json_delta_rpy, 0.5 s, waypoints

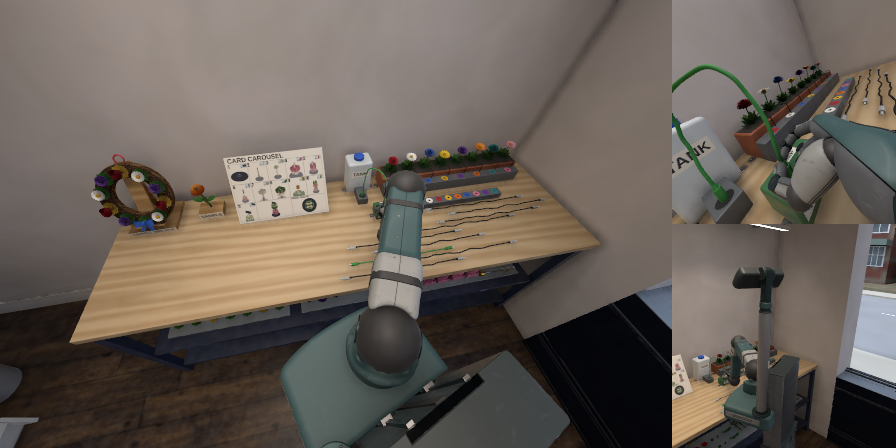R 574 -436 73, 92 -7 -40, -6 -100 5, 0, tips 19 35 106, 22 52 107, 7 44 64. Base. Head -30 52. Camera 6 135 900, 54 -31 -78, -50 -87 0

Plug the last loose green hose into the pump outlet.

{"arm": {"position": {"x": -2.4, "y": 0.4, "z": 4.2}, "rotation": {"roll": -0.1, "pitch": -0.1, "yaw": -0.1}, "grip": 0.13, "thumb": {"thumb_x": -1.9, "thumb_y": -7.0, "thumb_z": -0.2}, "index": {"index_x": -4.9, "index_y": 13.9, "index_z": 0.0}, "middle": {"middle_x": 0.0, "middle_y": -0.9, "middle_z": 9.5}}, "head": {"pan": 0.1, "tilt": 0.0}}
